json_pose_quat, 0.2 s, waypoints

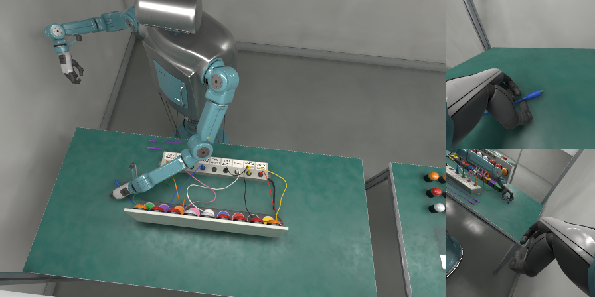R 362 -403 190, -16 20 -97, 77 64 0, 10, tips 18 29 107, 18 65 108, 7 44 74. L 592 82 -4, -7 -51 -86, -99 13 0, 9, tips 18 -30 106, 18 -64 107, 7 -44 75. Base. Camera 570 666 1293, -33 -25 -91, -67 74 3
{"right": {"position": [0.362, -0.403, 0.190], "rotation": [0.115, -0.422, -0.898, -0.055], "gripper": 0.010, "thumb": [0.018, 0.029, 0.107], "index": [0.018, 0.065, 0.108], "middle": [0.007, 0.044, 0.074]}, "left": {"position": [0.592, 0.082, -0.004], "rotation": [0.202, 0.634, -0.725, 0.178], "gripper": 0.009, "thumb": [0.018, -0.030, 0.106], "index": [0.018, -0.064, 0.107], "middle": [0.007, -0.044, 0.075]}, "base": [0.000, 0.000, 0.000]}

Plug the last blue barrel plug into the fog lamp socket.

{"right": {"position": [0.363, -0.403, 0.190], "thumb": [0.018, 0.029, 0.106], "index": [0.018, 0.064, 0.108], "middle": [0.007, 0.044, 0.075]}, "left": {"position": [0.591, 0.081, -0.009], "rotation": [0.203, 0.634, -0.726, 0.175], "gripper": 0.003, "thumb": [0.017, -0.034, 0.107], "index": [0.018, -0.060, 0.108]}}
